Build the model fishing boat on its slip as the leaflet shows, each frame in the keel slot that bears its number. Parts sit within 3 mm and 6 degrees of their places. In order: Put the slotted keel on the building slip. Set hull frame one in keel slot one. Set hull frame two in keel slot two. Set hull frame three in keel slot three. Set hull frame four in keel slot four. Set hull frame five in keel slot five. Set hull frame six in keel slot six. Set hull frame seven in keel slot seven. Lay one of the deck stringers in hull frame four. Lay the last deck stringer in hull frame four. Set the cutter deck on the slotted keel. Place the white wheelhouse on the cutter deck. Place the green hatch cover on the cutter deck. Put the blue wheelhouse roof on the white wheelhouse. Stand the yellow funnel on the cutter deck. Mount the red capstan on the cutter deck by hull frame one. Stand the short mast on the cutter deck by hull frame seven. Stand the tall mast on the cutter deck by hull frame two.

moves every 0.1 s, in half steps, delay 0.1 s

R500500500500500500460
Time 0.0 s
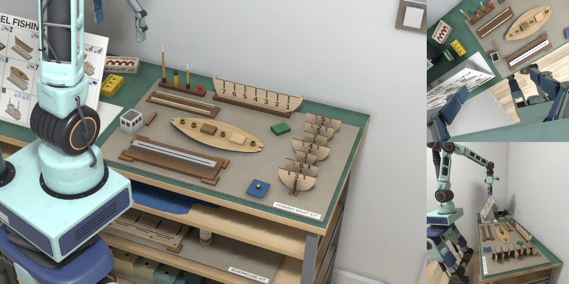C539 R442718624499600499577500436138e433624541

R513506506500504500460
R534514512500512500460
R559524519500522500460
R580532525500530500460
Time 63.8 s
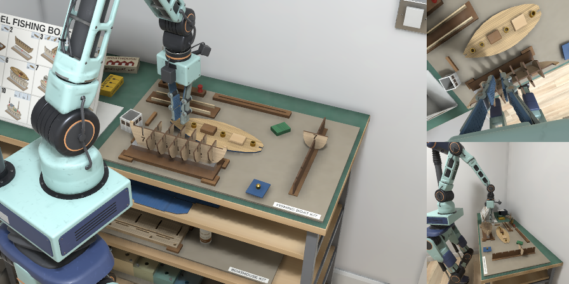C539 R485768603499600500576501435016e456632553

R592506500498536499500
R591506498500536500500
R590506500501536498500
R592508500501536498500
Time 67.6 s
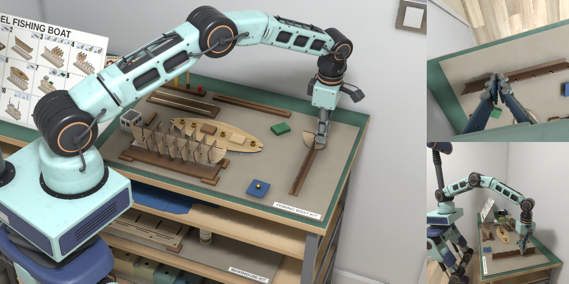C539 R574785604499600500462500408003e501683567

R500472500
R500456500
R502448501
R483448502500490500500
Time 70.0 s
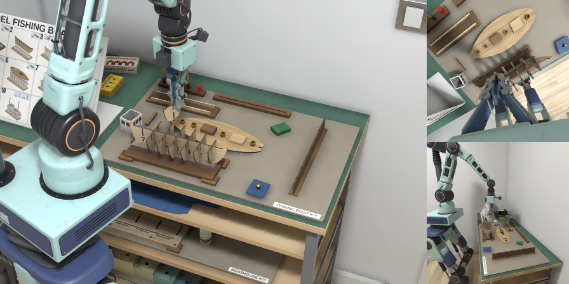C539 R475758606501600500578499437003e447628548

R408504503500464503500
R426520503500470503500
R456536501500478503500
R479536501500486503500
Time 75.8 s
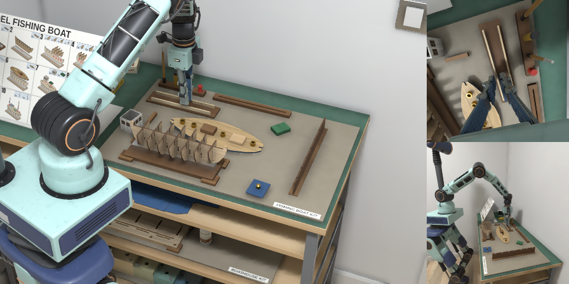C539 R481788651500600500538500592013e478665581

R498518499
R498516499
R500512500
R500506500
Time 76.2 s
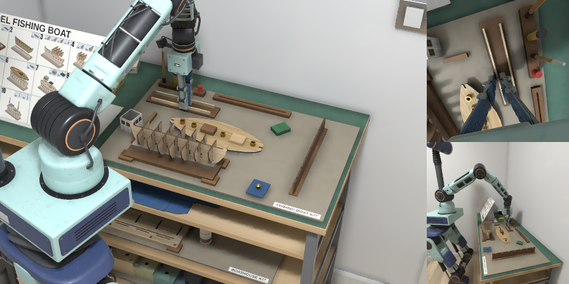C539 R480792650500600499538501593013e479666582

hold
hold
hold
R500500500500500500487
hold
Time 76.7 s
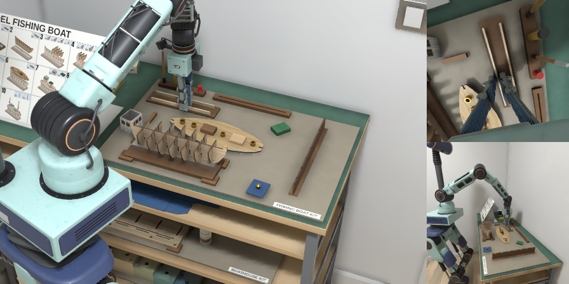C539 R480792650500600499538501593013e479666582

hold
hold
hold
hold
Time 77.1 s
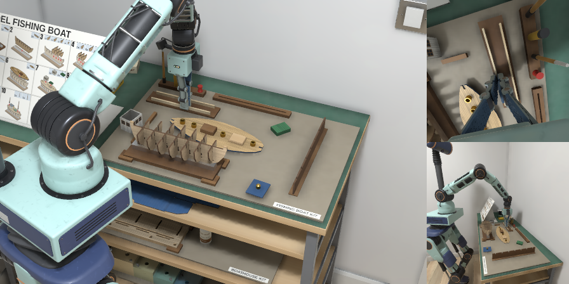C539 R480792650500600499538501593003e478666582

R500494500
R500480500
R500458490
R500432474
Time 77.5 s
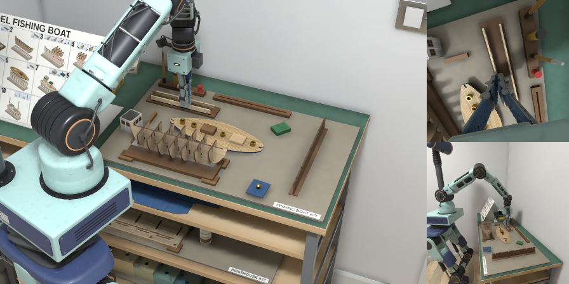C539 R480789650500600499538501593003e478665582

R498426448
R498434422
R498450403
R497462395
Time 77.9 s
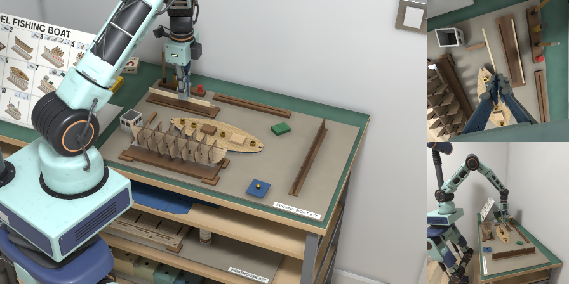C539 R480774635500600500538500592003e475648566

R498468391
R499472389
R498474391
R498474391e458454421
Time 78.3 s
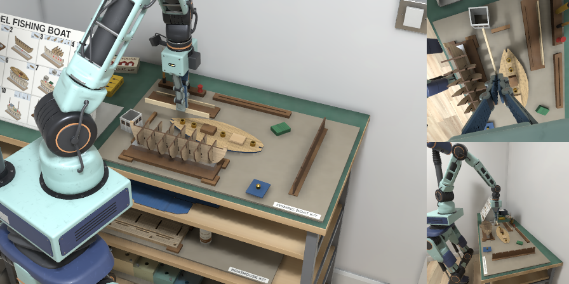C539 R480768614500600500538500592003e470638553

R498480391e455460425
R498490393e450466437
R498508416e467480461
R500530449498500499500e502498488
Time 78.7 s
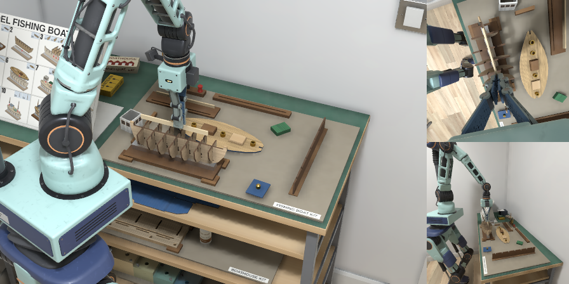C539 R479764591500600501538500592003e459629537

R500534477e519508505
R501518493e512504504
R498504499500500500500e502502501
hold
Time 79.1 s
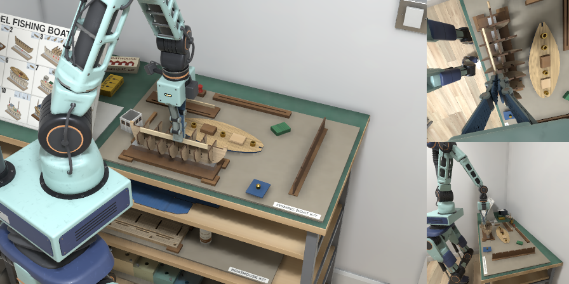C539 R479769586500600500538500592003e460630536

hold
hold
R502502501
R502508504
R502516504
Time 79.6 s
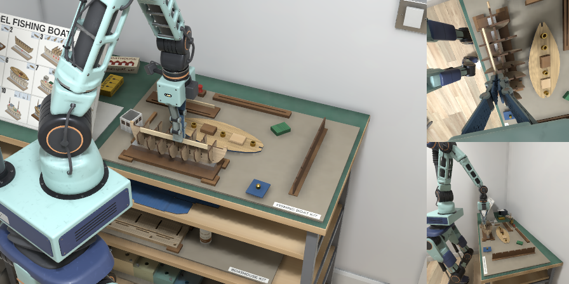C539 R479770587500600500538500592003e461630536

R502522501
R500520500
R500516500
R500508500
